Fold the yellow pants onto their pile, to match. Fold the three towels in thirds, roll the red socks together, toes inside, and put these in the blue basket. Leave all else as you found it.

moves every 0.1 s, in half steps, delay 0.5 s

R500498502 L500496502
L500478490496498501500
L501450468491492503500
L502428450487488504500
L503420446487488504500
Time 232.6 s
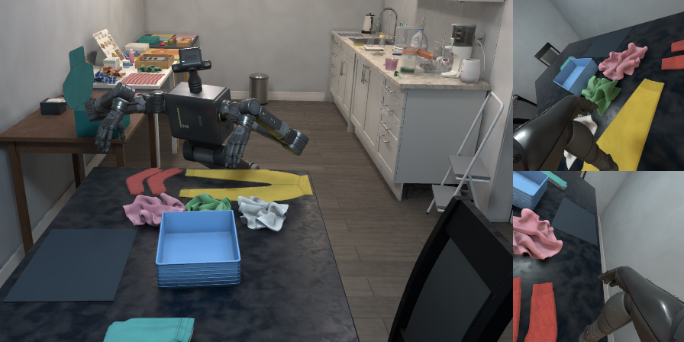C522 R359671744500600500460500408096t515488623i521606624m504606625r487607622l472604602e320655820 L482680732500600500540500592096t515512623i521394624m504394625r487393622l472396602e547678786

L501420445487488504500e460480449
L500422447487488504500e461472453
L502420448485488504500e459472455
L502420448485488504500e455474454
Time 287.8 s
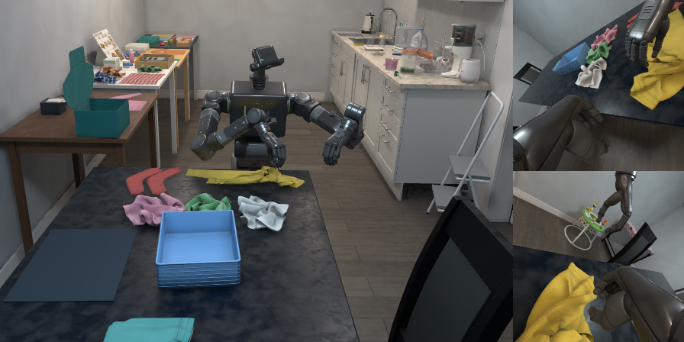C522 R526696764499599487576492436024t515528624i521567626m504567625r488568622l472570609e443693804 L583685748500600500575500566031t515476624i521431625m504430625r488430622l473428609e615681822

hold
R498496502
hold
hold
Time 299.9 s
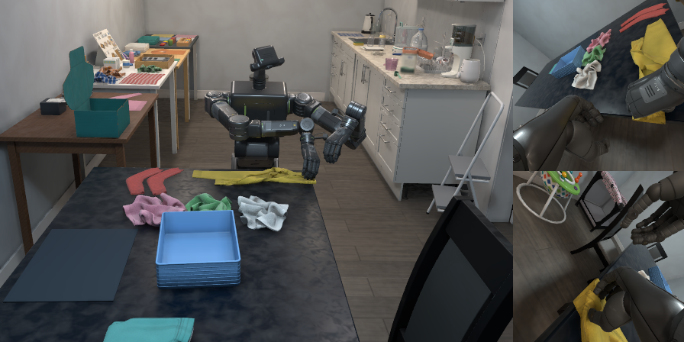C522 R563712771479597488536496407027t515525624i521567625m504565625r488566622l473567609e484668804 L584685753500600500578500563031t515476624i521431625m504430625r488430622l473428609e619682826

R466446497503488492500t499504500i500498500l500502500e449458480
R438440492504482488500t499502500i500499500m500505500r500504500l500504500e409454473
R421440489504478487500l500503500e387446474
R416438490507478485500t500498500i500503500m500503500r500503500l500504500e383446483
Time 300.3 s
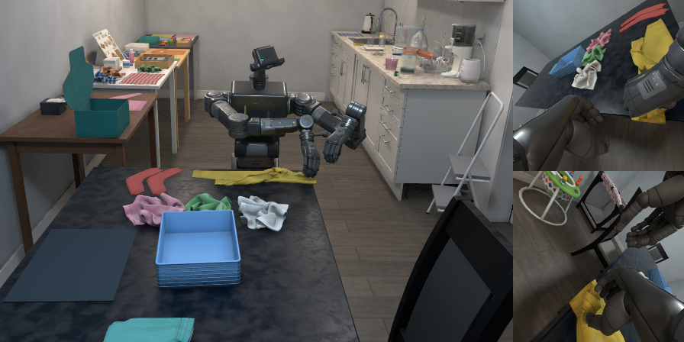C522 R563708771481597488538495407039t516518624i521574625m504569625r488570622l472572609e483666804 L584684753500600500578501563031t515476624i521431625m504430625r488430622l473428609e619682826

R420440491507478485500i500502500e386466492
R420440491506478487500t500497500i500503500m500503500r500503500l500503500
R422456495502480490500t500497500i500502500l500502500
R421472499497482493500t500497500i500502500m500502500r500503500l500502500
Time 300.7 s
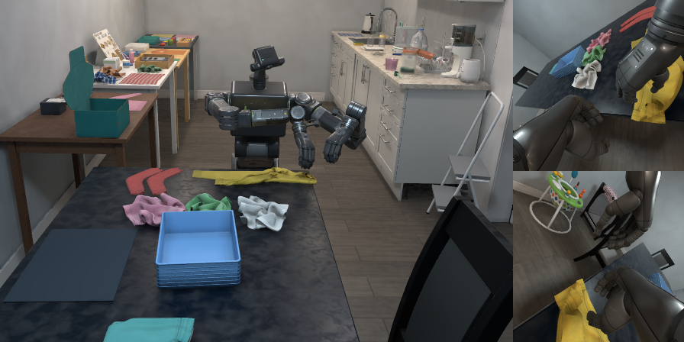C522 R555697770489599488546494411037t515521624i521573625m504573625r487573622l472574609e472656800 L584684753499600500578501563031t515476624i521431625m504430625r488430622l473428609e619682826

R423482502492484497500t500497500i500503500m500502500r500503500l500503500
R423482502492484497500t500497500m500502500
R423482502492484497500t500497500i500503500m500503500r500503500l500503500
R429484503492484497500e419506525
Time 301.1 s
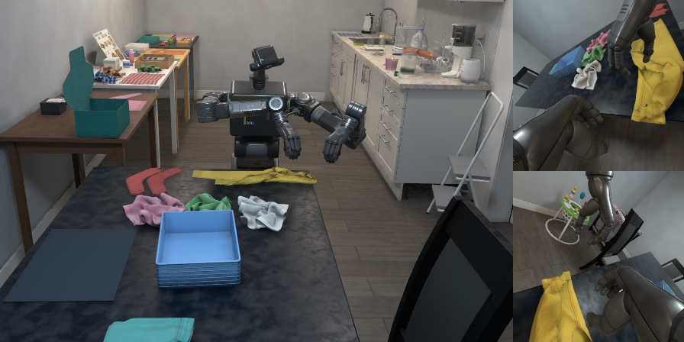C522 R540685768500600491559493419042t515519624i521575625m504576625r487576622l472578609e449648797 L584684753500600500578501563031t515476624i521431625m504430625r488430622l473428609e619682826

R453490503
hold
hold
hold
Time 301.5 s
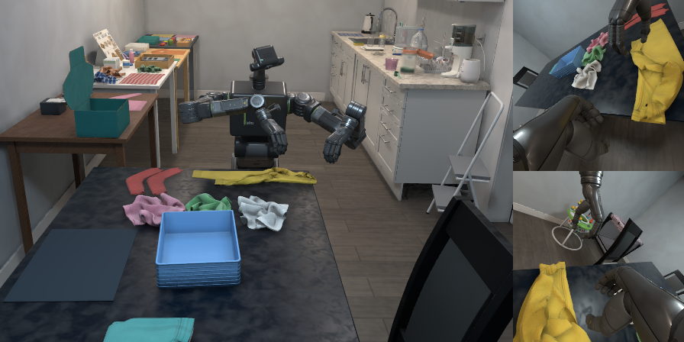C522 R525681768504599486567487427048t515515624i521578625m504578625r487579622l472581609e430650799 L584684753500600500578501563031t515476624i521431625m504430625r488430622l473428609e619682826

hold
R462506494502486502500t500504500i500499500m500499500r500498500l500498500 L476504510r500502500l500502500
R430514485503474505500t501508500i500497500m500498500r500496500l500496500 L455512517500498498500t500494499i500503499m500502499r500505500l500505500
R407522477505466505500t500501500i500500501m500499500 L438518520t500499500i500501500m500502500r500502500l500502500
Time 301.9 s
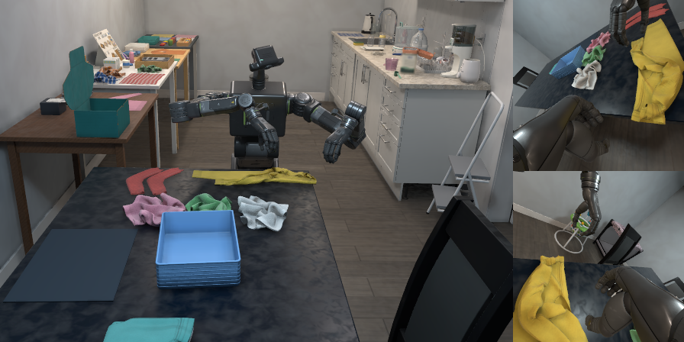C522 R517680768506598483571484432051t515514624i521580625m504580625r487581622l472583609e419650803 L584684753500600500578501563031t515476624i521431625m504430625r488430622l473428609e619682826

R410522479508466503500t500506500i500497500m500498500r500496500l500496500 L440514519500498500500t500497500i500503500m500505500r500505500l500505500
R414522482507466505500t500501500m500498500r500498500l500499500 L444516519t500498501i500502501r500504500l500504500
R414520482505466505500t500502500i500498500m500499500r500496500l500497500 L446516520500498500500t500495500i500505500m500505500r500505500l500505500
R414520482505466505500t500508499i500495499m500497499 L444516521500498500500t500497500i500504500m500505500r500504500l500504500
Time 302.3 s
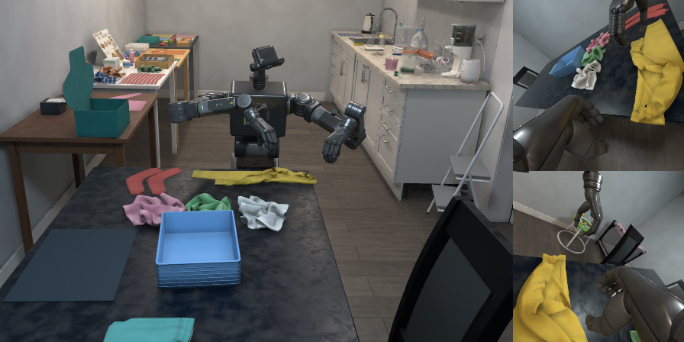C522 R513681767506599485575486436049t515515624i521580625m504580625r487580622l472582609e417651804 L582685754500600500578501563031t515476624i521431625m504431625r488431622l473429609e619683826

R414524480505466507500t500502500i500495500m500495500r500497500l500497500e474516520 L444518519500498500500t499496500i500505500m500505500r500505500l500505500
R425532486505466507500 L450530518500498500500i500504500m500505500
R435540491505468505500t500501500i500499500m500499500r500498500l500498500 L459540518t500497500i500504500m500505500r500504500l500504500
R444548497505470505500t501509498i500496499m500499499 L463548518t500496500i500505500
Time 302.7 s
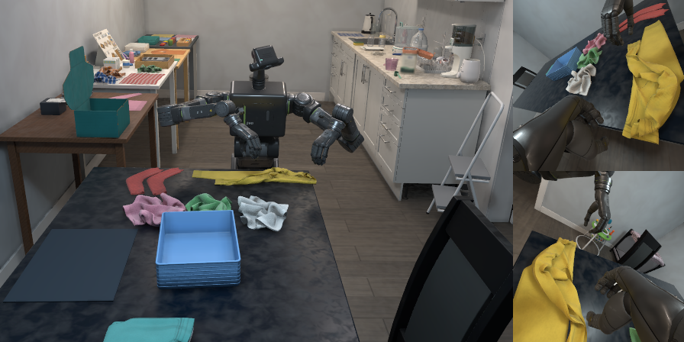C522 R495686762505599491588491454042t515520624i521576625m504577625r487576622l472578609e404657811 L570689758500600500577500564023t515473624i521434625m504435625r488436622l473434609e617687826

R444546495503470505500t500499500i500500501m500499500r500498500l500498500 L463548516t500496500i500504500m500505500r500504500l500504500
R446546495503470505500t500502500i500498500m500498500 L463548516t500496500i500505500m500505500r500505500l500505500
R448544498505472505500t499495502i500500501m500499501 L465544515t500496500i500505500m500505500r500505500l500505500
R468528499503480505500t500501500i500498499 L476528510t500496500i500505500r500504500
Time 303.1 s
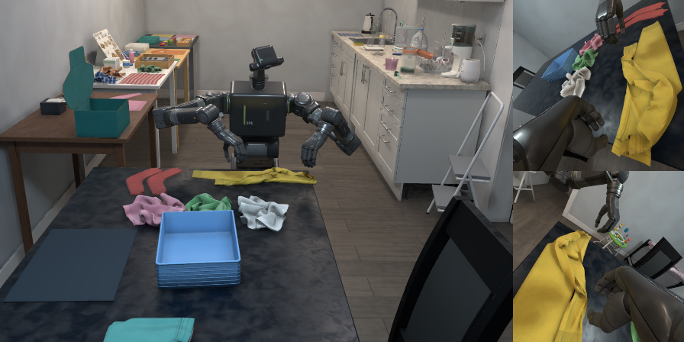C522 R479692759503600495597496475034t515523624i521572625m504573625r487572622l472575609e398661815 L560694761501600500576500565013t515468624i521439625m504441625r488441622l473440609e614691826

R488508500t500498500i501500500m500498500 Lt500496500i500504500m500502500
Rt500499500i500501500 Lt500496500
Ri500501501 L502498502t500496500
Lt501490497i500507498m500503499
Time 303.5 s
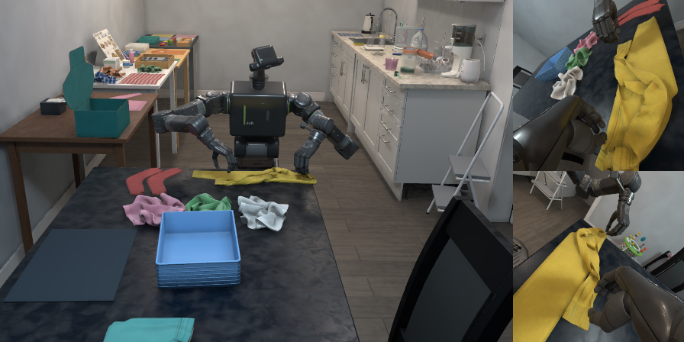C522 R468702758501600499600499496030t515526624i521570625m504572625r487570622l472573609e397666816 L553704764500600500576500565003t515464624i521445625m504447625r488446622l472445609e613697829

Lt502478491i499513495m500506497
Lt503478490i499514494
R502498500 L502498502t501489496i499507497m500502499
Lt501497499i499503499m501500500
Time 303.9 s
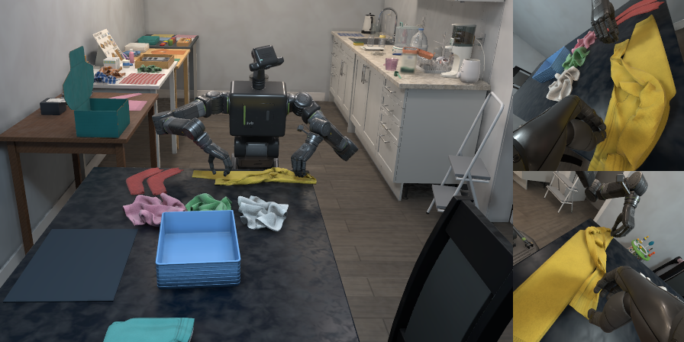C522 R465704758500600500600500502031t515524624i521570625m504570625r487570622l472573609e398668816 L550707765500600500576500565000t515460624i521448626m504450625r488449622l472447609e612699830

L502498502t500501500i499502499m501499500
hold
Lt500499499
Lm500501500
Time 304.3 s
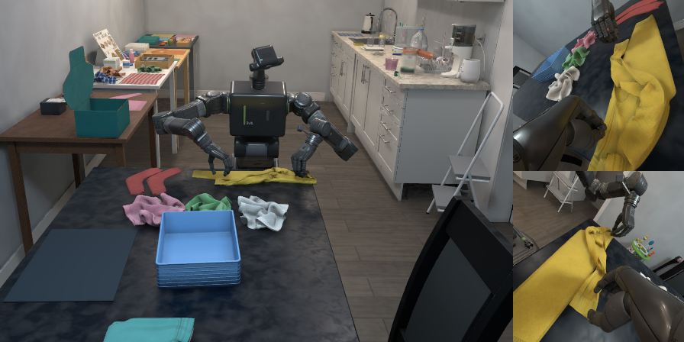C522 R465704758500600500600500502031t515524624i521570626m504570625r487570622l472573609e398668816 L551707765500600500576500565000t514455623i522449626m503451625r488449622l472447609e612699830

R501510504 L500504498
R503532509500502498500 L501516494
R502546511e495516507 L499526494
R501540506 L498526498t500497499
R502524502 L500516502500500502500
